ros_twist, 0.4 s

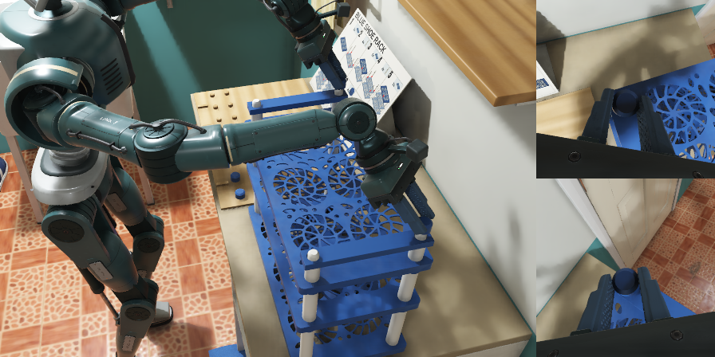R 689 -518 407, 54 -40 -74, -60 -80 -1, 27. L 627 -88 406, 52 -20 -83, -36 -93 0, 27. Base. Camera 390 -1112 1086, 5 73 -69, 100 -8 -1

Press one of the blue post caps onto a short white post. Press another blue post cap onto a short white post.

right_twist: {linear: {x: 0.000, y: 0.001, z: -0.043}, angular: {x: 0.00, y: 0.00, z: 0.00}}
right_gripper: {position: 0.000}
left_twist: {linear: {x: 0.000, y: 0.000, z: -0.045}, angular: {x: 0.00, y: 0.00, z: 0.00}}
left_gripper: {position: 0.000}
cmd_vel: {linear: {x: 0.000, y: 0.000}, angular: {z: 0.000}}
